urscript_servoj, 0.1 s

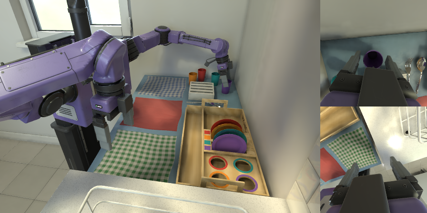R joints 155 70 54 129 -16 -123 97, 348 -260 1067, 0 0 -100, 0 -100 0, 94. L joints 117 82 57 88 -66 -76 25, 538 530 891, 33 -1 -94, -3 -100 0, 75. Torso joints 691. Base. Camera 621 -588 1405, -35 77 -54, 92 40 -2
servoj([2.7124, 1.2296, 0.9375, 2.2496, -0.2812, -2.1407, 1.6855]) # right
rq_move(0) # right
servoj([2.0347, 1.4296, 1.0002, 1.5348, -1.1517, -1.3297, 0.4290]) # left
rq_move(52) # left
set_torso([0.691])
set_base([0.000, 0.000, 0.0000])

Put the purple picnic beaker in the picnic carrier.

servoj([2.0267, 1.4292, 0.9930, 1.5349, -1.1589, -1.3099, 0.4227]) # left
set_base([0.000, 0.000, -0.0003])
